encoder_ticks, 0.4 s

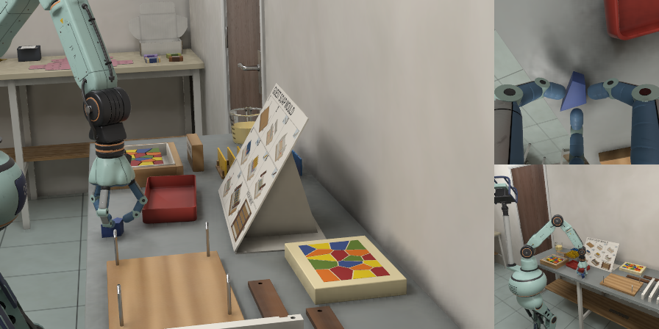R joints 50 40 109 8 29 -3, 292 -368 26, -1 0 -100, 58 -81 0, 32, tips 0 -24 133, 21 12 133, -21 12 133. Torso joints 308. Base. Camera 209 -2023 586, 21 94 -26, 97 -23 -3
2617,2498,3286,2141,2374,2019,32,0,-24,133,21,12,133,-21,12,133,308,0,0,2048

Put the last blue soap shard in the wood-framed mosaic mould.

2617,2498,3286,2141,2375,2019,9,0,-18,132,14,8,133,-15,8,132,308,0,0,2048
